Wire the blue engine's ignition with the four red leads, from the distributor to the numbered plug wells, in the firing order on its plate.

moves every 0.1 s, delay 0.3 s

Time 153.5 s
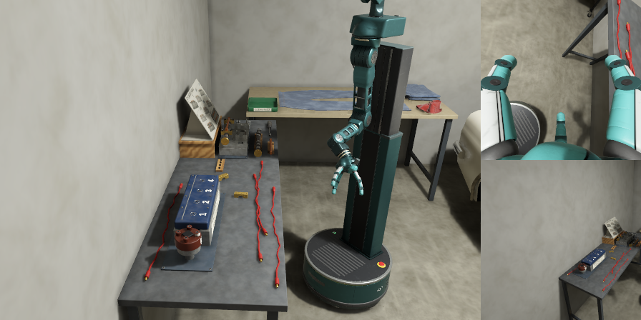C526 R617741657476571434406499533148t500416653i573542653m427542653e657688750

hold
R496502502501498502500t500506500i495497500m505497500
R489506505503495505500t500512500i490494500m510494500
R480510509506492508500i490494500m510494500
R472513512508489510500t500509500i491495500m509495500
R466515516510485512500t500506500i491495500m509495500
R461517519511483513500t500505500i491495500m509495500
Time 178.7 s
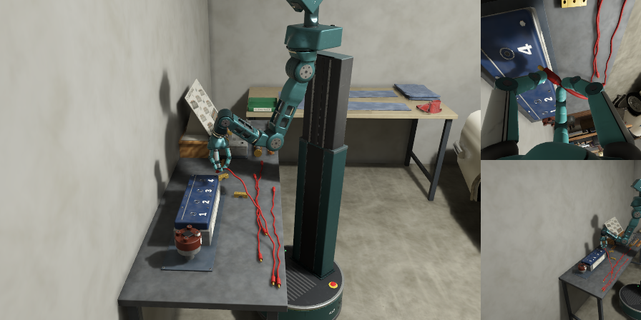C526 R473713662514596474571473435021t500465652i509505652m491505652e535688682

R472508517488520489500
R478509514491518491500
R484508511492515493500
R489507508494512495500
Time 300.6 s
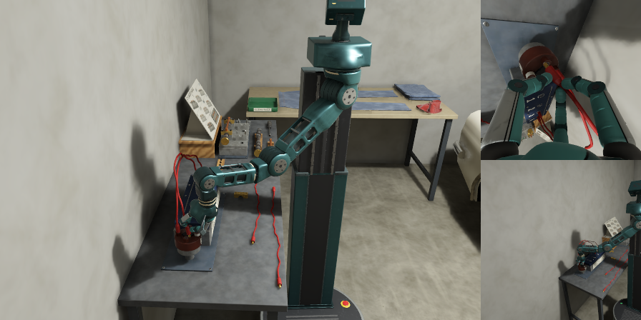C526 R450716555444576534429435528011t500480655i509505650m491505649e528660572

hold
hold
hold
hold
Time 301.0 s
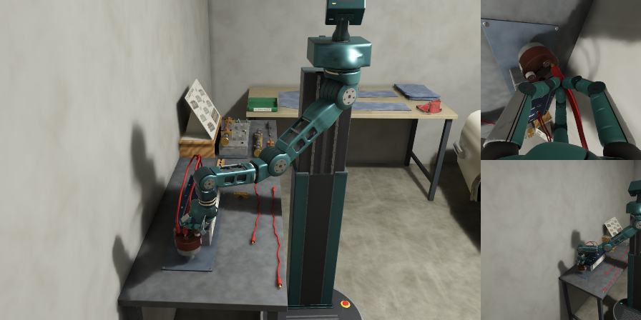C526 R450716555444576534429435528004t500489653i510506650m492505649e528660572

hold
hold
hold
hold
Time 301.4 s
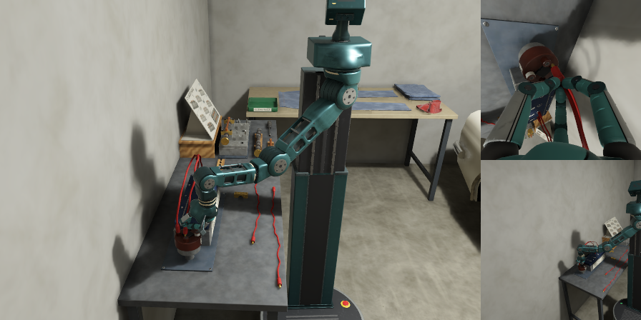C526 R450716555444576534429435528004t500489653i510506650m492505649e528660572

hold
hold
hold
hold
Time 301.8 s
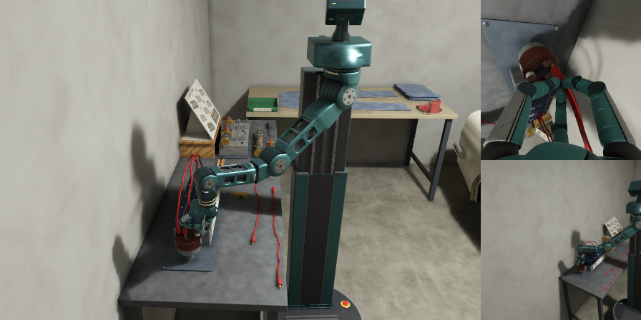C526 R450716555444576534429435528004t500489653i510506650m492505649e528660572

hold
hold
hold
hold
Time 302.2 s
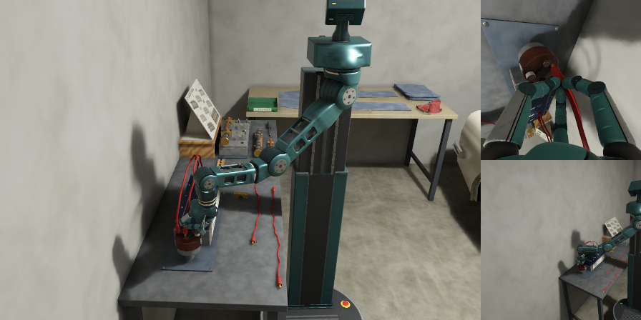C526 R450716555444576534429435528004t500489653i510506650m492505649e528660572

hold
R500500501
R498502504499500498500
R497504509498500497500
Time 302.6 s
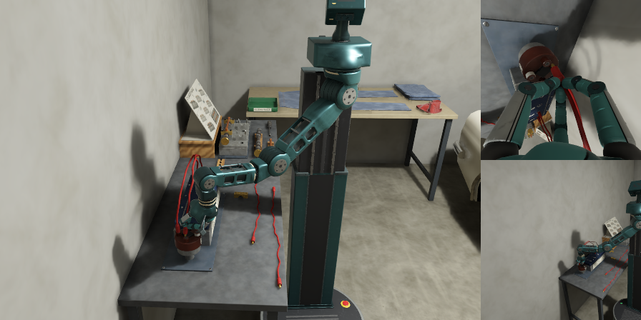C526 R450716555444576534429435528004t500489653i510506650m492505649e528660572

R496505511497500496500
R497507511497500496500
R498507507
R499507503
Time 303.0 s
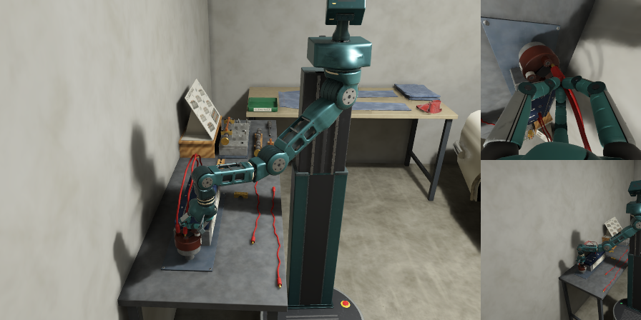C526 R449717558446578532427437529004t500489653i510506650m492505649e527660573

R501509500
R501509499
R500507500
R500503500
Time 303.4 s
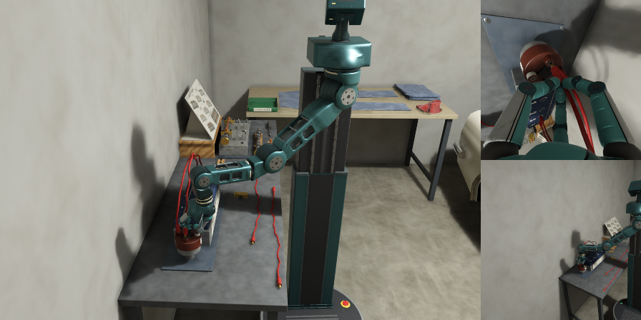C526 R448720560448580531426440530004t500489653i510506650m492505649e525659575

hold
hold
hold
hold
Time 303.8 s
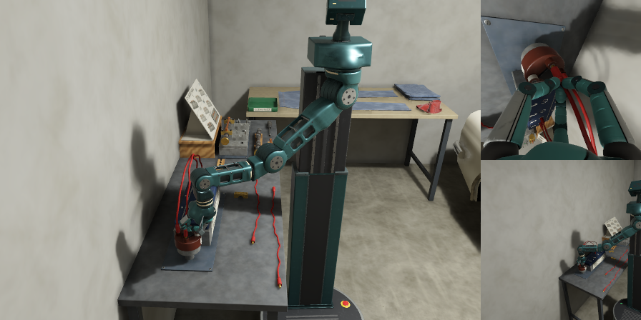C526 R449722560448580531426440530004t500489653i510506650m492505649e525659575

hold
R498501499502500497500
R496501498505500494500
R496505498504500494500
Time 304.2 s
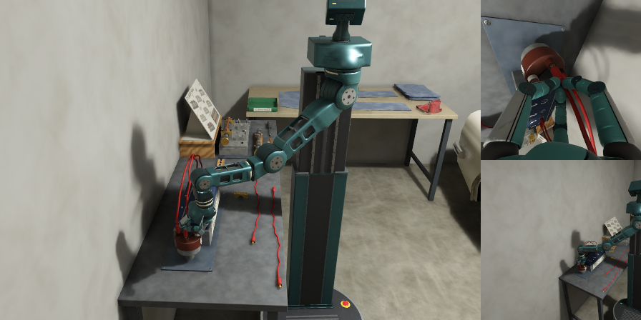C526 R448722560448580531426440530004t500489653i510506650m492505649e525659575

R499509499502500497500
R501509501
hold
hold
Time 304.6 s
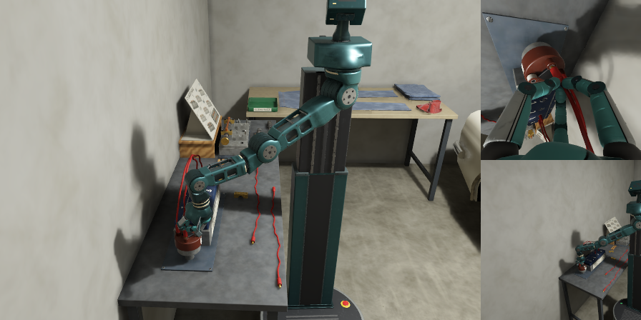C526 R447722559453581534422443528004t500490653i510506650m492505649e519647571

hold
hold
Re497494499
hold
R500505502e499503501
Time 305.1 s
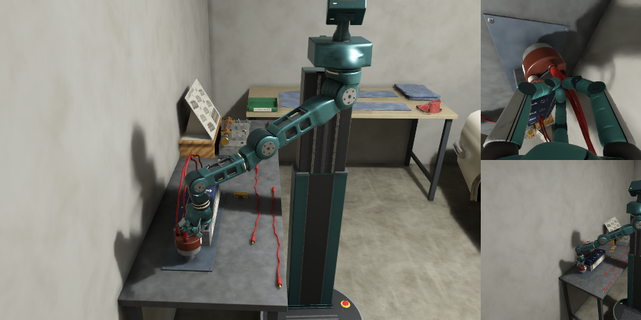C526 R448723559453581534423443528004t500490653i510506650m492505648e517643570

Re505518504
Re507522504
Re506519504
Re504515503
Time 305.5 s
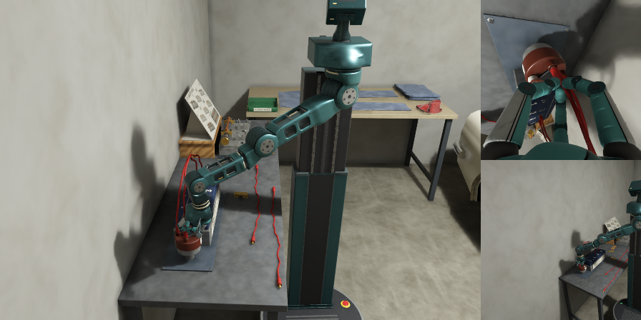C526 R448723559453581534422443528004t500490653i510506650m492505648e516641570

Re504514502
Re503513502
Re503513502
Re503513502
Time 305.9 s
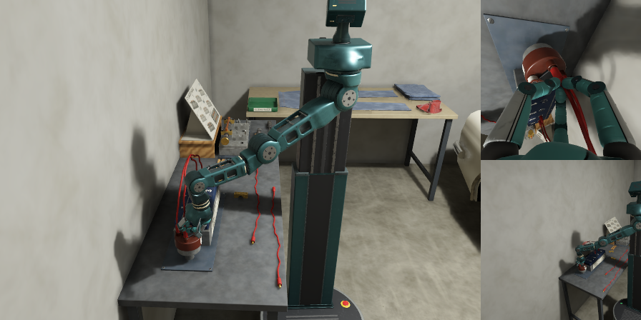C526 R448723559453581534422443528004t500490653i510506650m492505648e518648571

Re503513502
Re503513502
Re502513502
Re502513502
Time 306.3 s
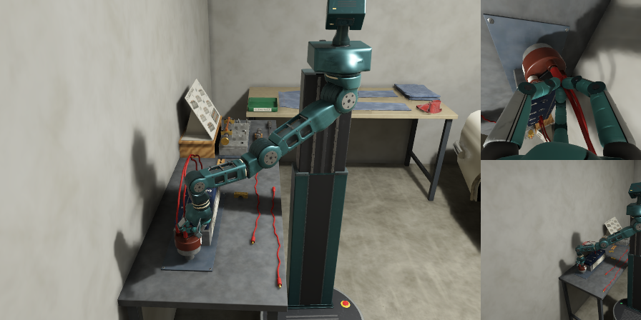C526 R448723559453581534422443528004t500490653i510506650m492505648e519653571

Re502512501
Re502512501
Re501512501
hold
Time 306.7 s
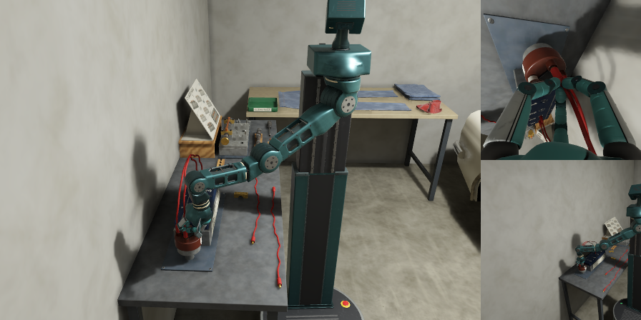C526 R448723559453581534422443528004t500490653i510506650m492505648e520658572

Re501511501
hold
Re501512501
Re501511501
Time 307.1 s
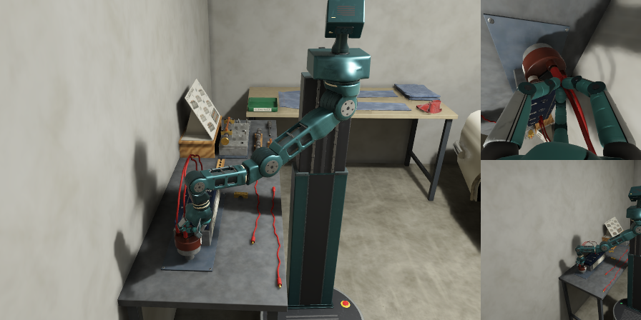C526 R448723559453581534422443528004t500490653i510506650m492505648e520662572

hold
Re501509501
hold
Re501509501
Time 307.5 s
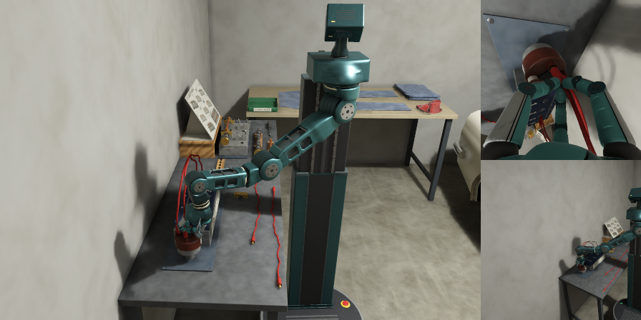C526 R448723559453581534422443528004t500490653i510506650m492505648e521666572

hold
Re500508501
hold
hold
